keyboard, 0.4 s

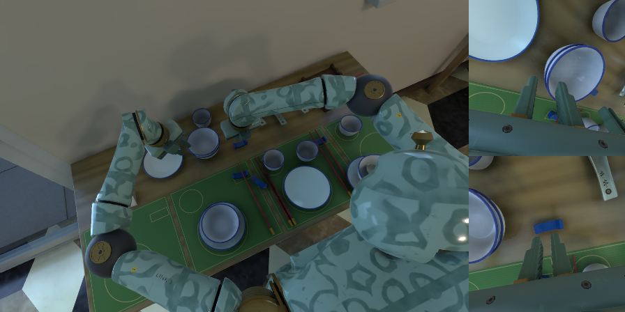R -45 694 420, -9 97 20, 92 0 40, 13. L -229 675 370, 25 95 20, 74 -32 59, 26. Base. Camera 784, -8 89 44, 100 9 0

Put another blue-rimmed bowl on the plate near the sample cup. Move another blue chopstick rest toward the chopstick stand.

R> a3 w11
